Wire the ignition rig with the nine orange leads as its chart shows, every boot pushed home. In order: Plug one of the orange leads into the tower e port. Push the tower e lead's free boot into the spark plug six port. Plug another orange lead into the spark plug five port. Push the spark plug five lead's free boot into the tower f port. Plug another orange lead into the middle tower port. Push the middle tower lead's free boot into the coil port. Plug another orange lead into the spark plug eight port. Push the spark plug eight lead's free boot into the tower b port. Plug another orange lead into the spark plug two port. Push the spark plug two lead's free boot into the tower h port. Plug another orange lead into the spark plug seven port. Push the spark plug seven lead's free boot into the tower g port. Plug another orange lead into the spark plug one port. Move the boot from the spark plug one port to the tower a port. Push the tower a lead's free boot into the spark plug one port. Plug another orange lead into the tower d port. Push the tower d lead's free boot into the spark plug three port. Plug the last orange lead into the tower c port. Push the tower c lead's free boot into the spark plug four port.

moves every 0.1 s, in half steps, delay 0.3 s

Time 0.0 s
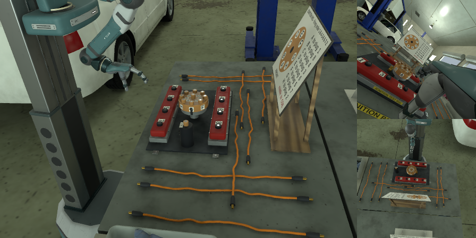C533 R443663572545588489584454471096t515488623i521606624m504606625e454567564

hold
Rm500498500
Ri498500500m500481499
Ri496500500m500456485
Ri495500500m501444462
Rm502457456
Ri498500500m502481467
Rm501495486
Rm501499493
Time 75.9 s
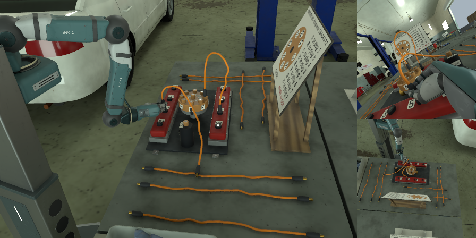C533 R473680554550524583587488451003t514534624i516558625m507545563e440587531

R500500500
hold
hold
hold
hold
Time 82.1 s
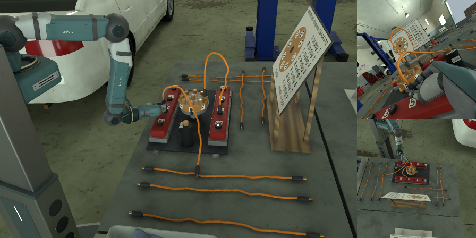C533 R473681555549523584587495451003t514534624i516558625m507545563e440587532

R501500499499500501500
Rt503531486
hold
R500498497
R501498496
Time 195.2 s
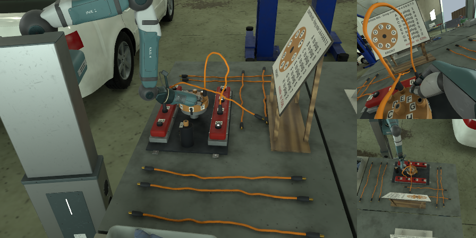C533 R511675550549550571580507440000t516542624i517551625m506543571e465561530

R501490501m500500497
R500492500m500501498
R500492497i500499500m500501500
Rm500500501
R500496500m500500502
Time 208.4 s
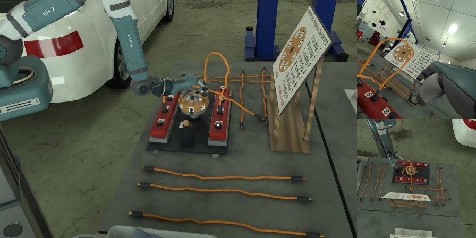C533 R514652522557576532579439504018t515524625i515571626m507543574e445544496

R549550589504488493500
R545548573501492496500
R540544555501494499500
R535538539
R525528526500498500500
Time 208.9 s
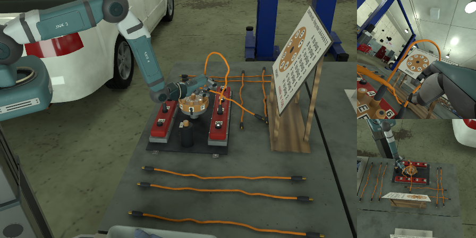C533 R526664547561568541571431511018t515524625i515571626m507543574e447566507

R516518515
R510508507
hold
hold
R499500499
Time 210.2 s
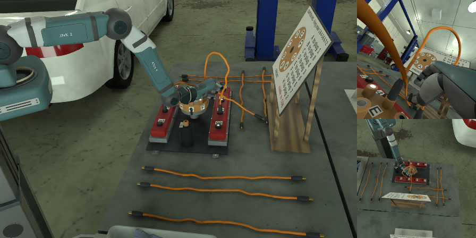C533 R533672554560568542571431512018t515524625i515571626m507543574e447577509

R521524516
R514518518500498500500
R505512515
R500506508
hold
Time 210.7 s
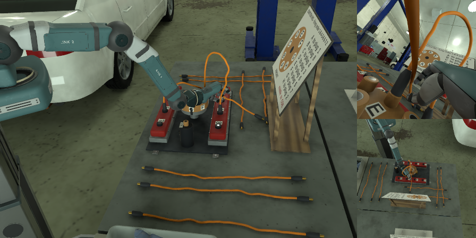C533 R540677557560568542570430512018t515524625i515571626m507543574e446587508

hold
Rt501507500i500494500
hold
Rt500507500i500494500
Rt500506500i501494500
Rt500506500i501494500
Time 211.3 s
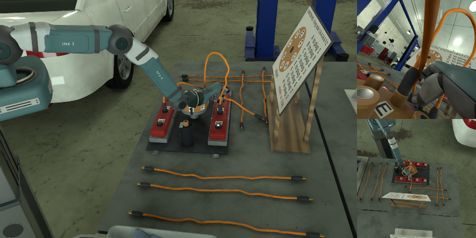C533 R540679559560568543571430513017t515525625i515570626m507543574e446590509

Rt500506500i501494500
Rt500506500i500494500
Rt499506500i500494500
Rt500506499i501493499
Rt500508499i501492498
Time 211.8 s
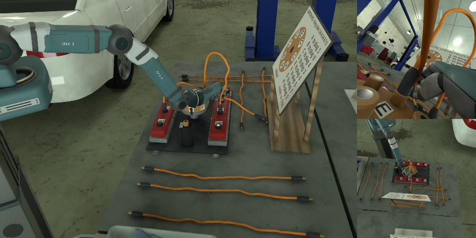C533 R540679559560568543571430512001t515535625i516560626m507543574e446590509

Ri501492498
Rt500506498
Rt501513495i503484495m500500497
Rt502520492i504477491
Rt502522491i504477490m500500497
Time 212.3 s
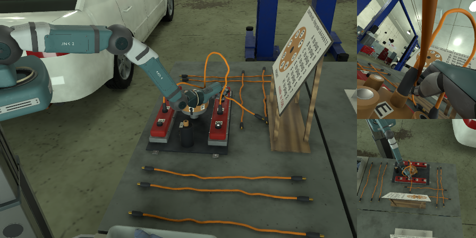C533 R540679559560568543571430512000t515540626i516557627m507543574e446590509

Rm500500497
Rm500500497
Rm500500497
Rm500500497
Rm500500497
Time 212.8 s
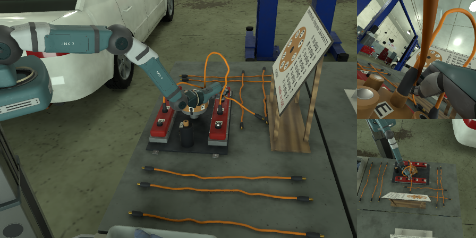C533 R540679559560568543571430512000t515541625i517555626m507543570e446590509

Rm500500497
Rm500500497
hold
Rm500501498
hold
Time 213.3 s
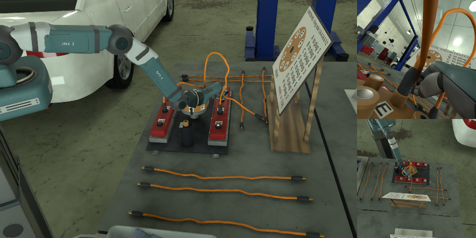C533 R540679559560568543571430512000t515541625i517555626m507544565e446590509

R500498500m500501499
R494492495
R487484491
R478476483
R472468477
R469464475500502500500
R467462473
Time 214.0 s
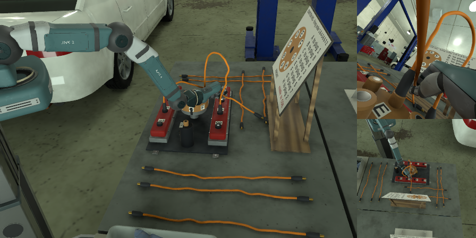C533 R538676557560568542570430512000t515541625i517555626m507545563e446585509

R466462472500502500500
R466462472501502501500
R466462472501502501500
R469462472503502503500
R469462472502502504500
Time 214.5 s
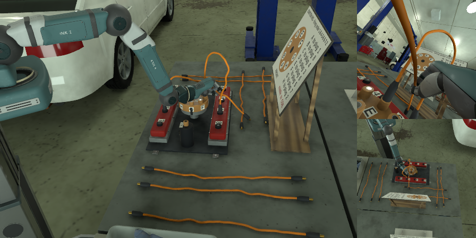C533 R530667550561568542571430511000t515541625i517555626m507545563e447569508

R469462472502504504500
R470462473503504505500
R472464475503504505500
R478470480504502504500
R485478487503502503500
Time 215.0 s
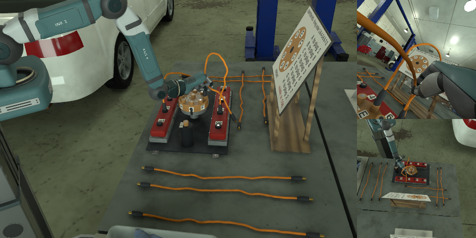C533 R522658543560569541573432508000t515541625i517555626m507545563e446558506

R494488492
hold
hold
hold
hold
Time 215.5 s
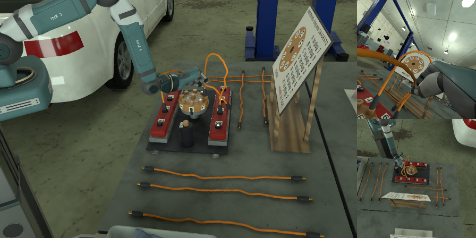C533 R517651539558569542575434505000t515541625i517555626m507545563e444549504

R499498499
R496496496
R494492495501500501500
R495490493500502503500
R495490493500502503500
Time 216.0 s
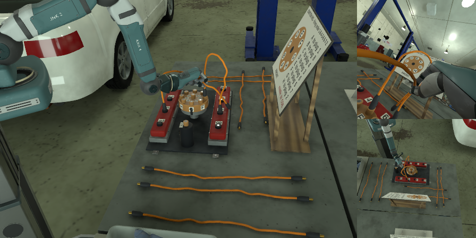C533 R517651539558570542575434505000t515541625i517555626m507545563e444549503

R494490492
R493492493501502501500
R495490493
R495490493501502501500
R495490493
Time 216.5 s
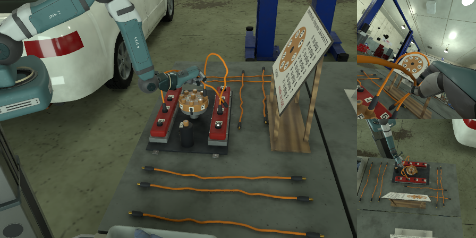C533 R515649537557570542576435504000t515541625i517555626m507545563e443546503

R495492493500502503500
R495492493
R494490495500502503500
R493490493
R495490493501502501500
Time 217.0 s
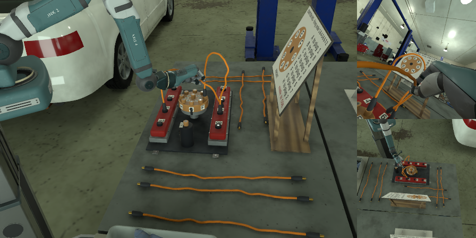C533 R514647536557571542577437502000t515541625i517555626m507545563e443543502

R495492493503502503500
R495492493
R495490493
R495490493500502503500
R495490493
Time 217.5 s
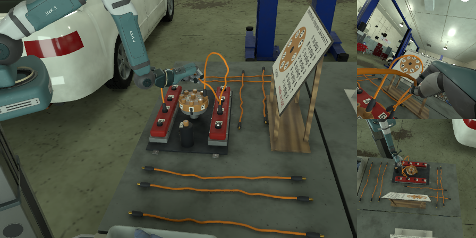C533 R513644534556571542579438501000t515541625i517555626m507545563e442540501

R495490493501502501500
R495492493501502501500
hold
hold
hold
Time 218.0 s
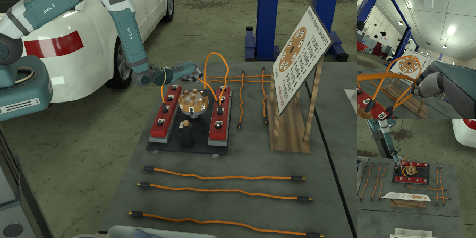C533 R511642532555572542580440499000t515541625i517555626m507545563e440537499

hold
R497494495500500503500
R495488490502502504500
R494484489
R494486489502502504500
R497490492
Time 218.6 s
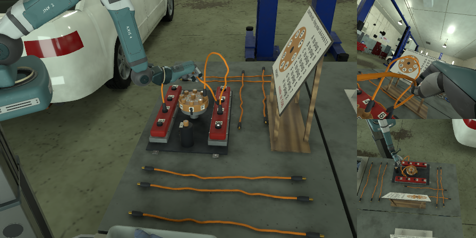C533 R511641532554573542581441499000t515541625i517555626m507545563e439535499

hold
R500500500
hold
hold
hold
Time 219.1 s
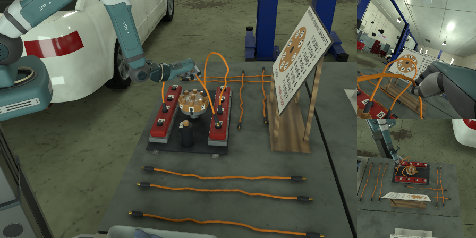C533 R510638530553573542582443497000t515541625i517555626m507545563e438532498

hold
hold
hold
hold
hold
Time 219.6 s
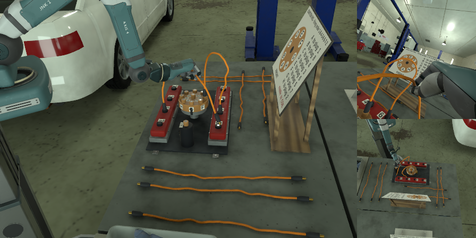C533 R510639530553573542582443497000t515541625i517555626m507545563e438532498

hold
hold
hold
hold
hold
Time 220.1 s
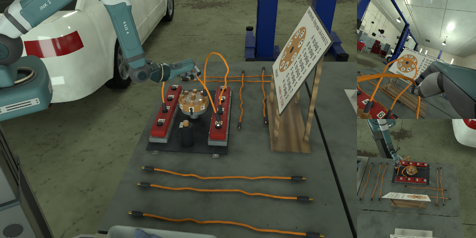C533 R510639530553573542582443497000t515541625i517555626m507545563e438532498

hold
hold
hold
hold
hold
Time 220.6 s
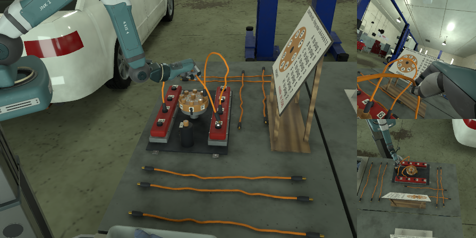C533 R510639530553573542582443497000t515541625i517555626m507545563e438532498

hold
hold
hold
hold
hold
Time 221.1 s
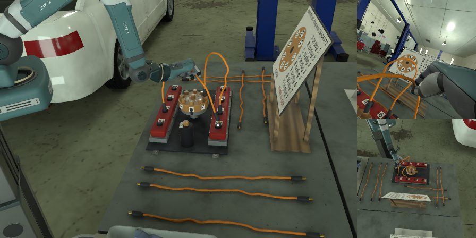C533 R510639530553573542582443497000t515541625i517555626m507545563e438532498

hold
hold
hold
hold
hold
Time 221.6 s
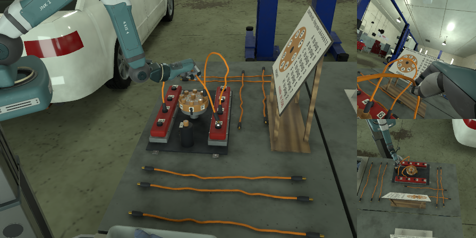C533 R510639530553573542582443497000t515541625i517555626m507545563e438532498

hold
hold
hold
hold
R501500487499502499500
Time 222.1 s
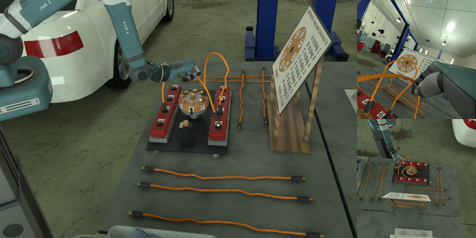C533 R510639530553573542582443497000t515541625i517555626m507545563e438532498

R501500474499504499500
R503500457500508497500
R505500443498510496500
R506506427497512497500
R507510423497514497500
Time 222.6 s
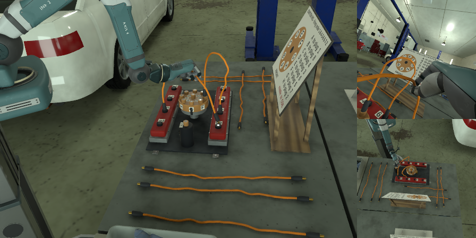C533 R510639527554574541582442496000t515541625i517555626m507545563e439532497

R508516419497514497500
R507524420496514499500
R509536424497514500500
R509546433499514501500
R511558446500512506500
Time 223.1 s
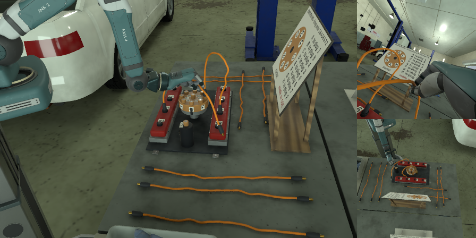C533 R512641507561573532579440488000t515541625i517555626m507545563e443535487

R509568460501510511500
R511576475504508520500
R514576488506506527500
R515572495507506531500
R514562499507506531500
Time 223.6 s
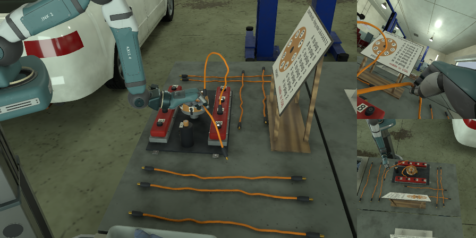C533 R514656494559576526581444480000t515541625i517555626m507545563e449546481

R511548502506504527500
R509532502505504521500i503478491
R504516501502502513500
hold
hold
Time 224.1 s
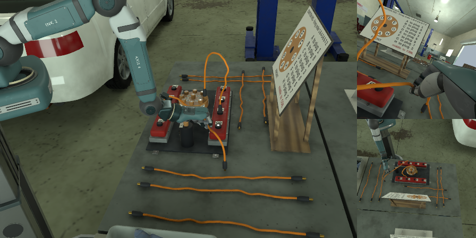C533 R517673494540587529591467474000t515541625i517554626m507545563e451552481

hold
hold
Rt501514495i501485494m500500501
Rt500498498i499500498m500499506
Rt500485499i498516500m500498508
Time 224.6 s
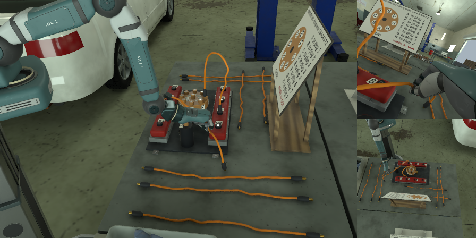C533 R517674494537588529592470473000t515541625i518554626m507545563e451551481

Rt500483499i498520500m500499506
R500502500t500484500i499518500
Rt500492500i500506499m500500502
Rt500498500m500500502
Rm500500504
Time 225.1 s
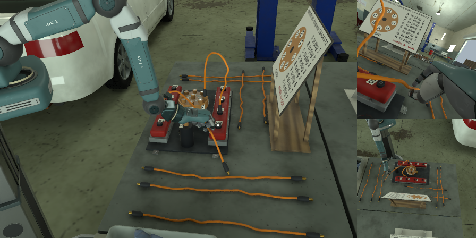C533 R517674493537588529592470473014t515527624i515569626m507543570e451552481

R501502501503502505500
R503504503505504512500
R506506503505504521500
R506508503506506527500
R507506501507508531500
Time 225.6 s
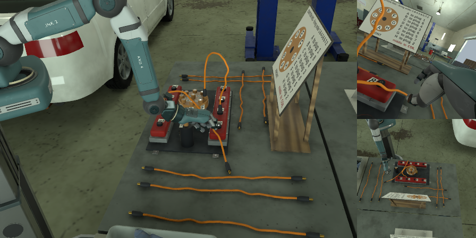C533 R517674494535589530592473472020t515523624i515572625m507543574e450551481

R506506500506510532500
R507502498506508532500
R506500500503508532500
R504500498503506527500
R501500499503506521500
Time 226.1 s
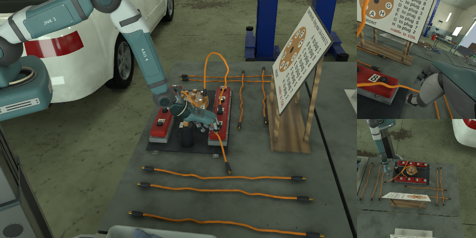C533 R518676494517593534594496466020t515523624i515571625m507543575e450548481

R501498499501504511500
R501498499500500506500
hold
hold
hold
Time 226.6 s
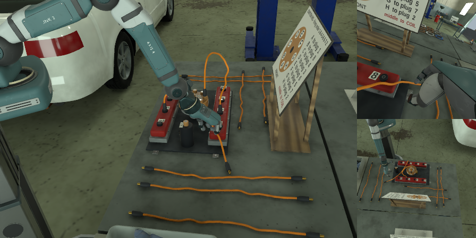C533 R518676495499593536590516460020t515523624i515571625m507543575e449547480

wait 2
R497488500
R494474497499498499500t500505499i500495499m500500499
R481462494496492499500t500502500i500497500m499500500
R464458489491488498500t500505500i500496500m500500499
R444460479486480495500t500499501i500500501m500501500
R426462471478472494500t501505499i501495499m500500499
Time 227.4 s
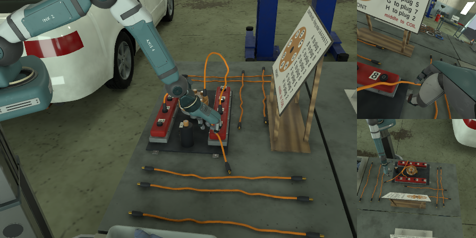C533 R518674494498594535591516461018t515523624i515571625m507543574e448544480

R413462462473464494500t500498500i500501500m500500501
R406458455470462495500
R408458455470464495500i499503501
R416460459471466496500
R426466466474472499500
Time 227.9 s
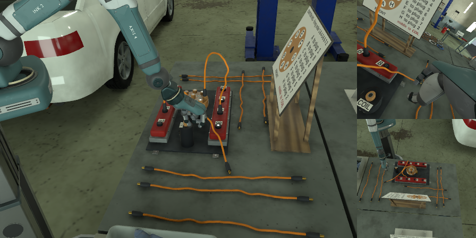C533 R502664487497598520597507479012t515528624i516566625m506543574e441530478

R438472471479476500500
R451478477484482499500
R465484482489488498500
R482492490493494499500
hold
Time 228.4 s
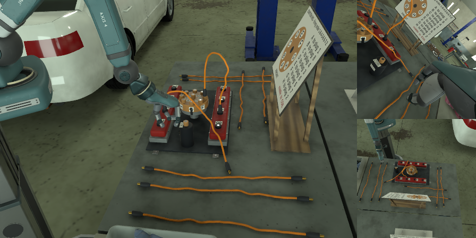C533 R481654477499600496600501506016t515525624i515569626m506543575e430516474

hold
hold
hold
hold
R497500500
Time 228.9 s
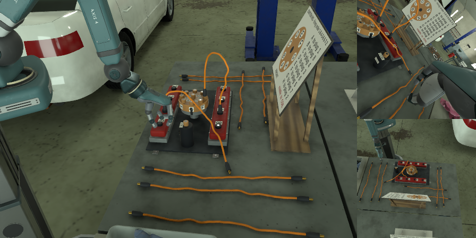C533 R477652474500599490599501512016t515525624i515569626m506543575e427514473

hold
R499500499
hold
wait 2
R500500503 B500500503
B500500515
